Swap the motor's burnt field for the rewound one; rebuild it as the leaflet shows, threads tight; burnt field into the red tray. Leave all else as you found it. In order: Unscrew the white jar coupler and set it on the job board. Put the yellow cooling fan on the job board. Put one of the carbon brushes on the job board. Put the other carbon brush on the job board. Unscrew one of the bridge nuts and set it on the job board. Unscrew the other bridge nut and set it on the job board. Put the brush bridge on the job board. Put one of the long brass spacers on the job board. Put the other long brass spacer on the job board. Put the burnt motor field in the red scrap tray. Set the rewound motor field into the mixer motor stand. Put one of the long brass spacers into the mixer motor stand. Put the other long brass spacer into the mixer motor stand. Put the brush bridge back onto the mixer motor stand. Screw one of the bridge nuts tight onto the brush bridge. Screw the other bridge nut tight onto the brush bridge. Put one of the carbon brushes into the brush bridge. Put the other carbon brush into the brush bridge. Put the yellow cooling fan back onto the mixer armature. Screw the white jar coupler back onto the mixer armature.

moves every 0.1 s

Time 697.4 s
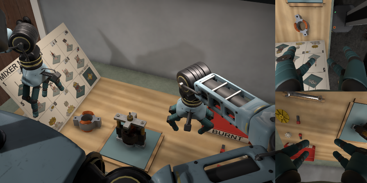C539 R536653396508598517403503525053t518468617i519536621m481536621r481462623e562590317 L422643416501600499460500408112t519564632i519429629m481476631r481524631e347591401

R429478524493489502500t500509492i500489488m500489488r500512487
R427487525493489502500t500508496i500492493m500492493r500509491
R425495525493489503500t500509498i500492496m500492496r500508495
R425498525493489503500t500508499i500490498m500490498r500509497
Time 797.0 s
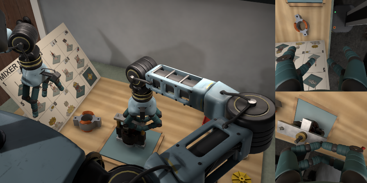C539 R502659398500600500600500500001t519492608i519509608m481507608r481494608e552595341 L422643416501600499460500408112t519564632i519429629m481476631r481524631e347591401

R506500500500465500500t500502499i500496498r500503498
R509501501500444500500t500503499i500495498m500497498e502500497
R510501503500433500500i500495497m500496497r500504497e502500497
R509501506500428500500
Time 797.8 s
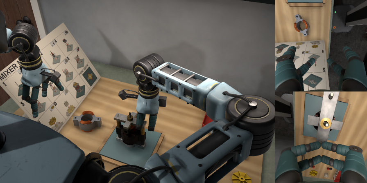C539 R507659401499600500521500598000t519492608i519508608m481506608r481494608e553596340 L422643416501600499460500408112t519564632i519429629m481476631r481524631e347591401

R499501511500427500500e493499510
R498501509500439500500t500506496i500490493m500493494r500508494
R498501506500462500500
Rt500507495i500490492m500492493r500509493
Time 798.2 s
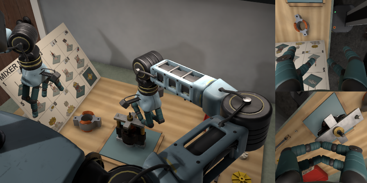C539 R506659404499600499450500587000t519492608i519508608m481506607r481495608e551596343 L422643416501600499460500408112t519564632i519429629m481476631r481524631e347591401

hold
hold
hold
Rt500505496i500492494m500494495r500506495
R501501499501505500500t500502499i500497498m500498499r500502499
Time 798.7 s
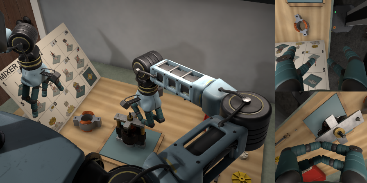C539 R506659405499600499448500585000t519492608i519508608m481506607r481495608e551596343 L422643416501600499460500408112t519564632i519429629m481476631r481524631e347591401

R502501496501524499500t500499500i500501500m500501500r500499500
R503501493500547499500t500497500i500504500m500503500r500497500
R502501490500563500500t500496500i500505500m500504499r500496499
R500500488500571500500
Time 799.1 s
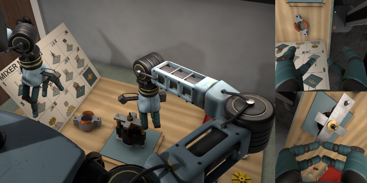C539 R507659403500600500487500599005t519489608i519511608m481508608r481492608e552596341 L422643416501600499460500408112t519564632i519429629m481476631r481524631e347591401

R498500487500573500500t500497501i500501500m500502500r500498500e504498494
R496499488500573500500e503496495
R493499489500573500500t500500501m500502501r500498501e501496498
R491500491500573500500i500500501r500497501e500498500
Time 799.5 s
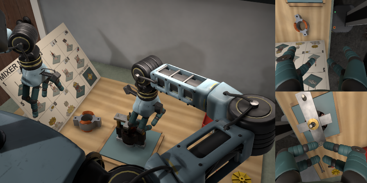C539 R505659399500600500573500568009t519487609i519512608m481511608r481490608e553595340 L422643416501600499460500408112t519564632i519429629m481476631r481524631e347591401

R490499493500573500500i500501501m500502501e498498503
R490500495500569500500m500502501r500498501
R492500496500549500500
R496500498500527500500m500501501
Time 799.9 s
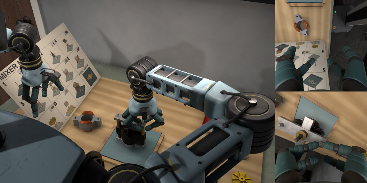C539 R502659398500600500600500504009t519488609i519513609m481513608r481487609e553595340 L422643416501600499460500408112t519564632i519429629m481476631r481524631e347591401

Rt500499500
R500499499
hold
hold
Rt500505500i500495500m500495500r500505500
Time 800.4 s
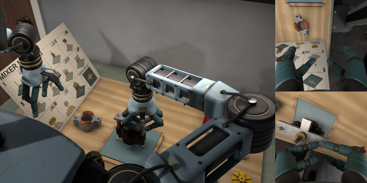C539 R502659398500600500600500499010t519487609i519513609m481513609r481487609e553595341 L422643416501600499460500408112t519564632i519429629m481476631r481524631e347591401

hold
Rt500505500i500495500m500495500r500505500
Rt500500499i500501500m500495500r500505500
Rt500501499i500499499m500499500r500501500
Rt500503498i500495497m500497497r500503497
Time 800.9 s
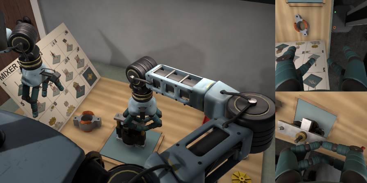C539 R502659398500600500600500499003t519491609i519510609m481507609r481493609e553595340 L422643416501600499460500408112t519564632i519429629m481476631r481524631e347591401

R502500499500487500500i500495497
R505500500500465500500
R508500501500444500500i500496498m500497498r500503498
R510500503500433500500i500495497
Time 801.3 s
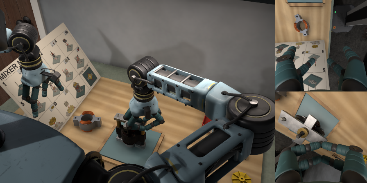C539 R504659398500600500595500531001t519492608i519509608m481507608r481494607e553595340 L422643416501600499460500408112t519564632i519429629m481476631r481524631e347591401

R509500505500429500500t500503498i500494497m500496498r500504498e500501500
R508500508500427500500e498500503
R506500509500427500500t500504498i500493496m500495497r500505497e496500506
R504500510500427500500e496501506
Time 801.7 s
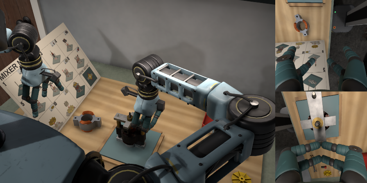C539 R506659400499600500541500591001t519492609i519508609m481506608r481494608e553595340 L422642416501600499460500408112t519564632i519429629m481476631r481524631e347591401

R501501511500427500500t500505497i500492495m500494496r500506496e494501509
R499501511500427500500
R498501509501439500500t500506496i500491494m500493495r500507495
R498501505501462500500t500507495i500490493m500492494r500507494
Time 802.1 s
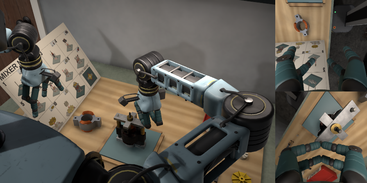C539 R507659404499600499461500592000t519492609i519508609m481506608r481495607e551596342 L422642416501600499460500408112t519564632i519429629m481476631r481524631e347591401

hold
Ri500489492r500508494
R500501500500499499500
hold
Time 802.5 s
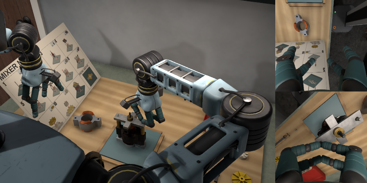C539 R506659405499600500448500585000t519492609i519508609m481506608r481495607e551596343 L422643416501600499460500408112t519564632i519429629m481476631r481524631e347591401

hold
Rt500506496i500492494m500494495r500506495
R501501499500505500500t500502499i500497499m500498499r500502499
R502501496500525500500t500499500i500501500m500501500r500499500
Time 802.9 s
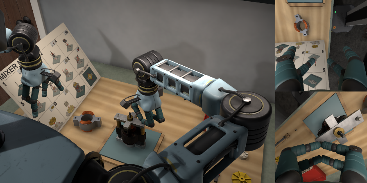C539 R506659405499600499450500587000t519491609i519508609m481506608r481494608e551596343 L422643416501600499460500408112t519564632i519429629m481476631r481524631e347591401

R503501492500547500500t500496500i500504500m500503500r500497500
R502501489500563499500t500495500i500505500m500504499r500496499
R500500487500570499500e504497494
R498499487500573499500m500502500r500498500e503496495
